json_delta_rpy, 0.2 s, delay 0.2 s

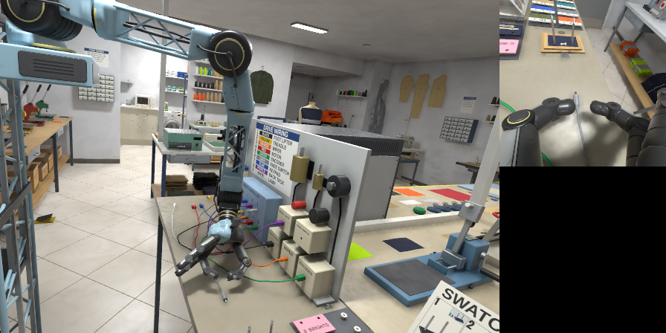R 509 -323 52, -28 -72 -63, -96 25 15, 23, tips 0 -24 158, 30 125 157, 0 22 160, -30 123 159. Base. Camera 230 -982 565, 43 87 -24, 90 -41 11

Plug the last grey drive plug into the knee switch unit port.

{"arm": {"position": {"x": 1.1, "y": -7.0, "z": -16.2}, "rotation": {"roll": 0.0, "pitch": 0.1, "yaw": 0.6}}}
